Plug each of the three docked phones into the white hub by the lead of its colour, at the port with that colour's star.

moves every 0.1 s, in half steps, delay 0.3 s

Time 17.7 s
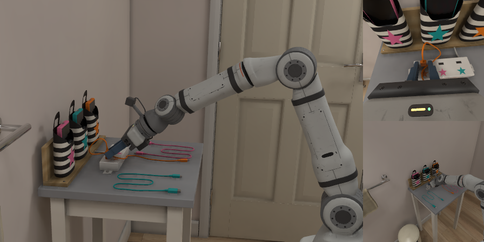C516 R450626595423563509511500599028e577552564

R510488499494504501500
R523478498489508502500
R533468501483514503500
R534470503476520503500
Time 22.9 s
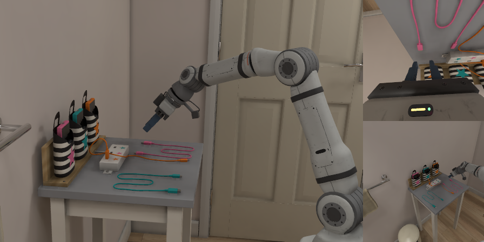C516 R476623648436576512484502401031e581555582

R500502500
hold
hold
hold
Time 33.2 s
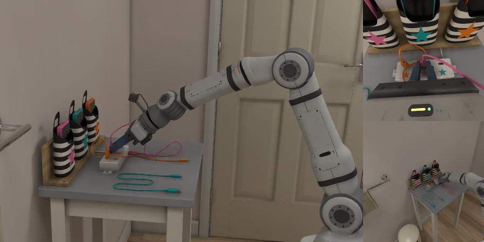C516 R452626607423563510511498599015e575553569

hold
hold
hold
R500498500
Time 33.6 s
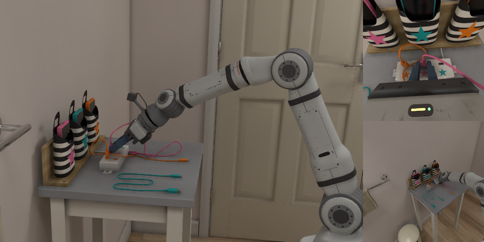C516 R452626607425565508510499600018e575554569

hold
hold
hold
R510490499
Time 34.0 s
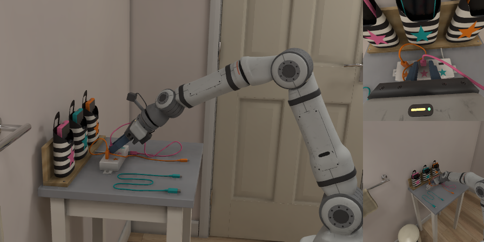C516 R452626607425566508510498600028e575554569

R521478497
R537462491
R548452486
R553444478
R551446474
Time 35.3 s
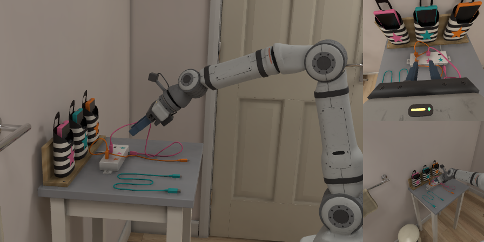C516 R468609600425566508510498600028e594546561

hold
hold
hold
hold
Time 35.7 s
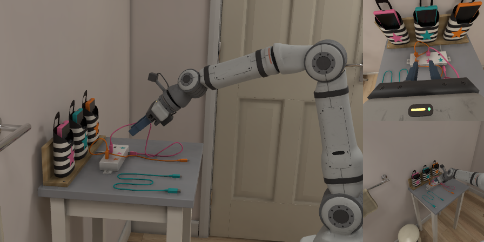C516 R468609600425566508510498600028e594546561

hold
hold
hold
hold
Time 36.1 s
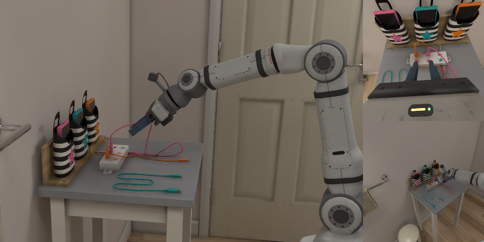C516 R468609600425566508510498600028e594546561

hold
R501498503496504499500
R499494504488510499500
R500488507480516501500
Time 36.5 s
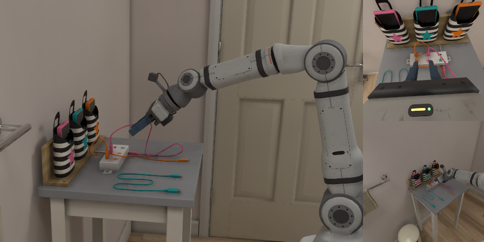C516 R468609600425566508510498600028e594546561

R501484510476520501500
R499484512473524501500
R499484512471524500500
R501484510471524500500
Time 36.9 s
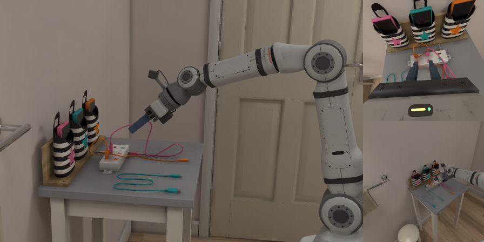C516 R468608601425566508516506598028e594546561

R501484510471524500500
R499486509471524500500
R501486510472524498500
R501486510472526498500
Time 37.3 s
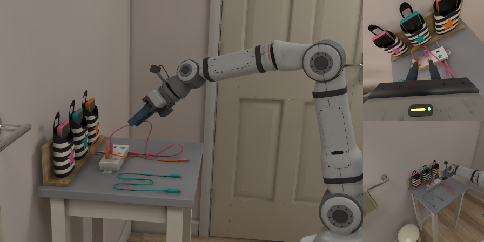C516 R468604604427568507535528589028e593547562

R501486510472526498500
R499490512472526498500
R500494514473526497500
R501498517473526497500
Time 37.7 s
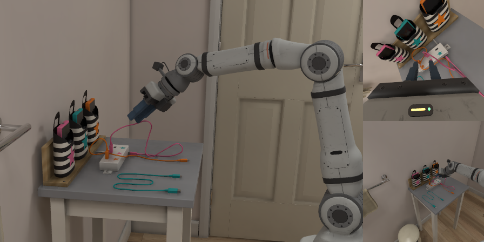C516 R468601606429570506550545573028e592547563

R501500517473526497494
R502500516473526497500
R500500514474526495500
R501500517474528495500
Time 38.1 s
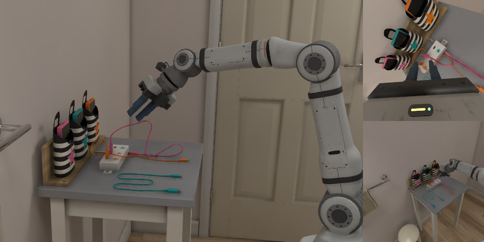C516 R468600609431572505564557552028e590548564

R501502517474528495500
R502500516476528496500
R502500516476528496500
R501500517476528496500
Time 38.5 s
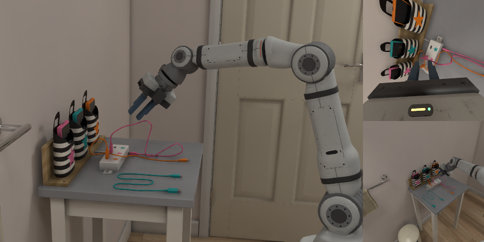C516 R468601613435576504574562526022e588549566

R501502517476528496500
R500500514477528494500
R502500516477528494500
R501500517477530494500
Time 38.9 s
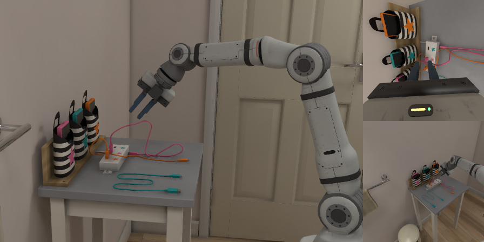C516 R468601616438578503578562499022e585550568

R502502516479530496500
R500500514479530496500
R500500514477530494500
R500500514478530493500
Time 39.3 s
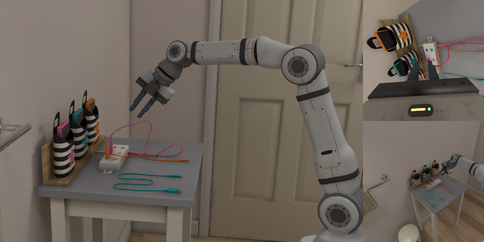C516 R468601620441581503577557472022e583551571

R501502513480530494500
R502506508480530494500
R501510506479530491500
R501512503479528491500
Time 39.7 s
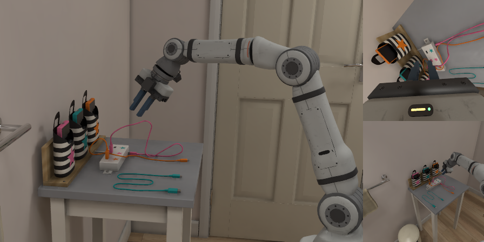C516 R468601622446584502571547447022e580553573

R499514502482528491500
R499516502481530489500
R500514500481532489500
R502512501481532489500
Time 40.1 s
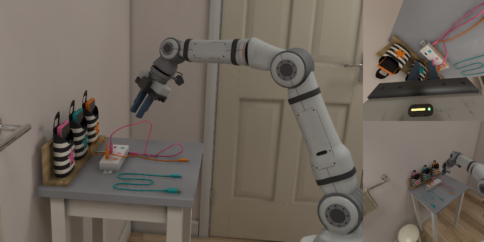C516 R468603623450587500561535429022e577554575

R500512500482530491500
R499514502482530488500
R500516500482530488500
R499516502484530487500
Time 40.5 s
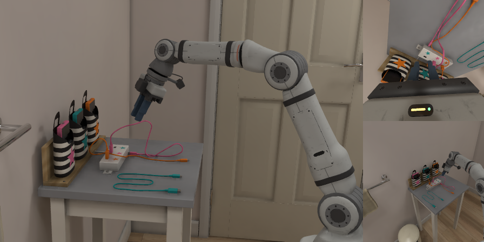C516 R468606624458591498542518411022e573556577

R502514501484530487500
R502516501483532486500
R501518503483532486500
R498530499486528486500
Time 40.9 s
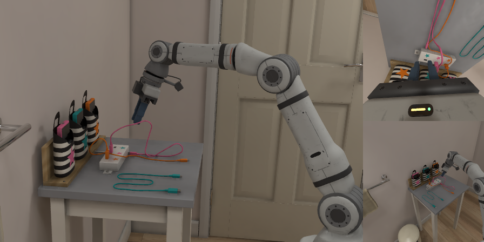C516 R468610624465594495522503403022e569559579

R501542496487524487500
R499552490491518489500
R502558487492512490500
R501550488
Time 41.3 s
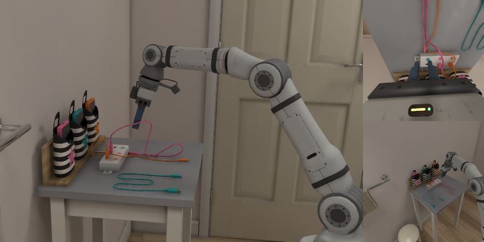C516 R468614624472596491502491400022e564563582

R500532493498502499500
R501514496
hold
hold
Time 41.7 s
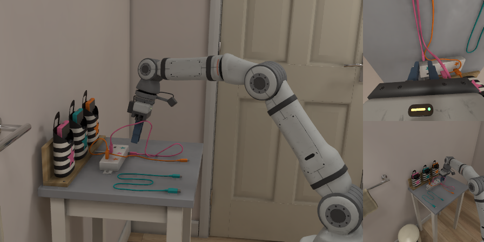C516 R468626622478597488492486401022e561565583

hold
R501500498
R500502500501500498500
R498510499501498491500
R497518501502498487500
R496526499502498487500
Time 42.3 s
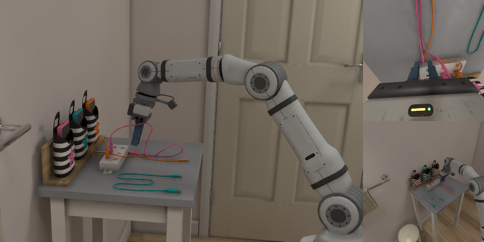C516 R468627621478597488492486401022e561565583

R498526496501498491500
R498522496
R498516499
hold
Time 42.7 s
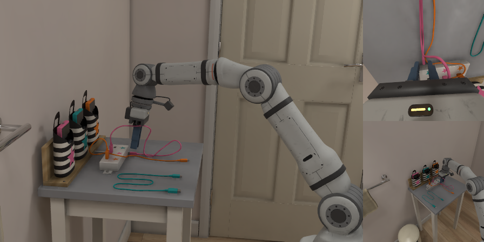C516 R468630621485598489492487401022e557568583

R500502500
R501500498500500500478
hold
R500500500
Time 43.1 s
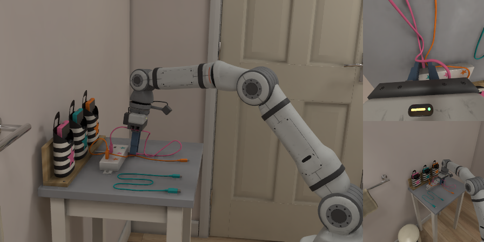C516 R467634621487599489492488401022e556569584

hold
hold
hold
hold
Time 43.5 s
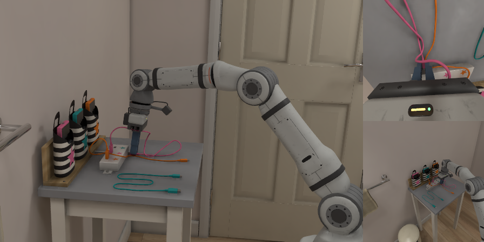C516 R467634621487599489492488401008e556569584

hold
R506494506503500499500
R510488514507498500500
R517486528516496501500
R521490541524494499500
R523494549530492498500
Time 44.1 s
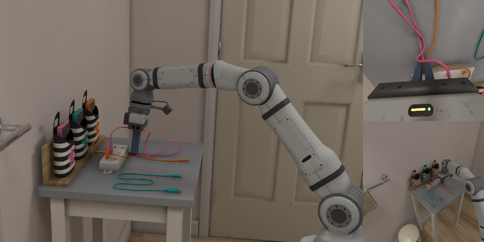C516 R468634622488599490492489401007e556569584

R521496555534492499500
R523498559536492500500
R523498559536492500500
R520500552529492500500
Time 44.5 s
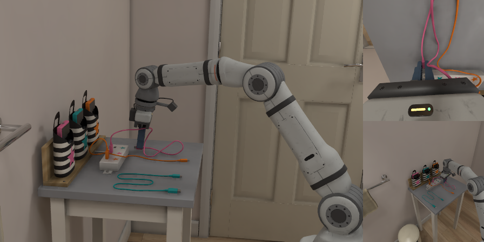C516 R472632631488599507497507400007e560566582

R517504543522494500500
R514508533514498500500
R510508521
R505504511503500499500
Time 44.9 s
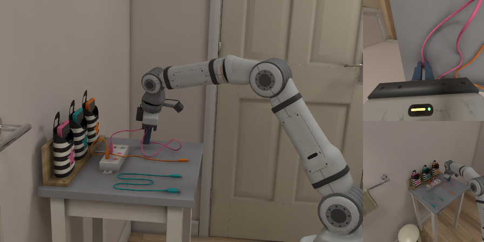C516 R477632642486595529503530405007e564562580

hold
hold
R500500500500500500516
R500500500499500502517
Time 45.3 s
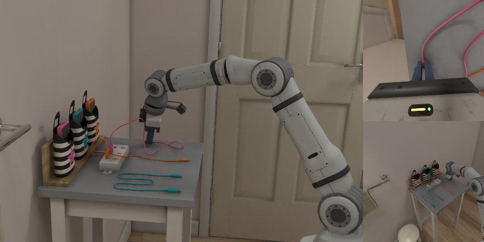C516 R478633646486593534503535406007e565562581

R500492500497502505500
R500482500493504510508
R501478498491506518500
R499482497486508524500
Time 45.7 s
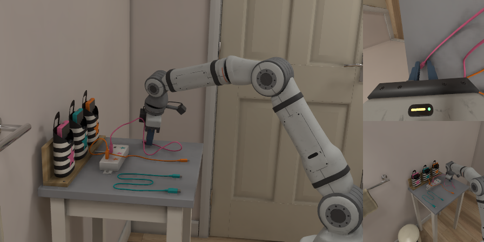C516 R478633646486593533503534406023e565562581

R498488496484508528500
R498494496484510530500
R499496494484510530500
R501494496483510529500
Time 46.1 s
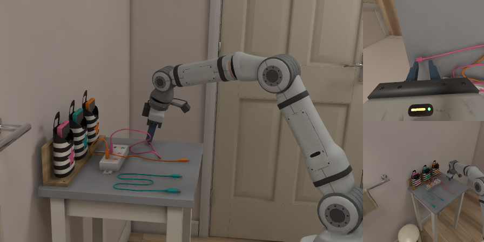C516 R478630646476593528495528404027e569559581

R498494496483510529500
R499494497486510529500
R499494497489508524500
R498496499491506518500
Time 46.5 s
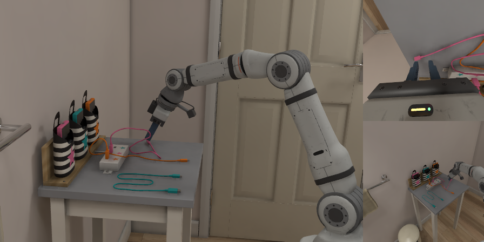C516 R478628645458589519484514402027e575556581

R498498499493502510500
hold
R500500500500500500500
hold
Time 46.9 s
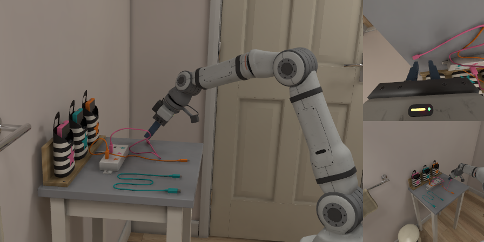C516 R477627645443581514476501403027e580554580

hold
hold
hold
hold
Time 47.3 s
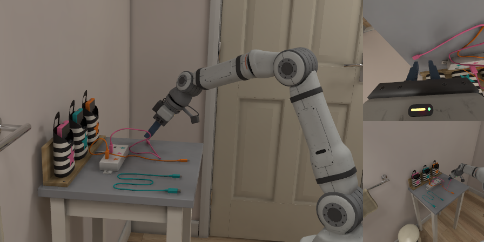C516 R477627645443581514476500403027e580554580

hold
hold
hold
hold
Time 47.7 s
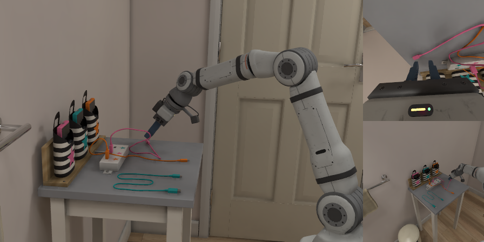C516 R477627645443581514476500403027e580554580

hold
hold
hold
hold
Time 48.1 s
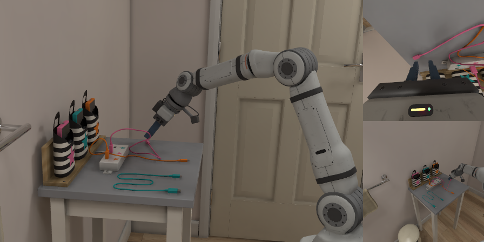C516 R477627645443581514476500403027e580554580

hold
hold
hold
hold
